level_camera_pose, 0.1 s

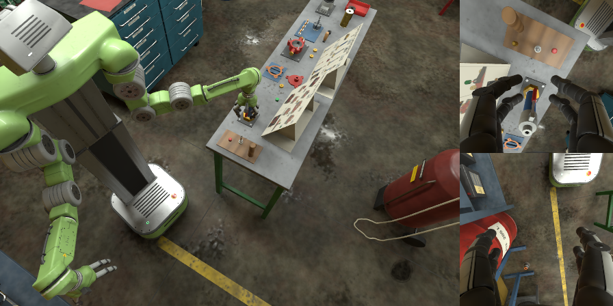R -459 1046 16, 0 100 0, 65 0 76, 126, tips 18 -74 147, 18 74 147, -18 74 147, -18 -74 147. L 112 1055 785, 0 100 0, -99 0 16, 46, tips 18 31 147, 18 -31 146, -18 -31 147, -18 31 147. Base. Camera 1261, 3 88 47, 100 -3 0
R385761254500600500565500576126t500500500i500500500m500500500r500500500 L528764446500600500401500516046t500500500i500500500m500500500r500500500 B500500500

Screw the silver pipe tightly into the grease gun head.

L526775440500600500400500503046
